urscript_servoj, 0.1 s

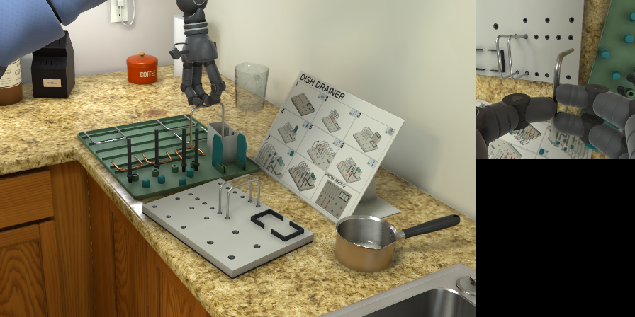R joints 120 25 -129 105 -76 20 86, 742 -223 246, -7 -26 -96, 26 93 -27, 0, tips 0 -11 159, 15 9 161, -15 9 160. Torso joints 843. Base. Camera -488 -1189 839, 74 52 -43, 59 -81 4
servoj([2.1025, 0.4318, -2.2493, 1.8254, -1.3273, 0.3425, 1.4966])
rq_move(255)
set_thumb([0.000, -0.011, 0.159])
set_index([0.015, 0.009, 0.161])
set_middle([-0.015, 0.009, 0.160])
set_torso([0.843])
set_base([0.000, 0.000, 0.0000])

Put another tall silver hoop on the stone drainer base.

servoj([2.1165, 0.4789, -2.2953, 1.8783, -1.3468, 0.3025, 1.4640])
set_thumb([0.000, -0.008, 0.157])
set_index([0.015, 0.006, 0.159])
set_middle([-0.015, 0.006, 0.159])
set_torso([0.842])
set_base([0.000, 0.000, 0.0001])
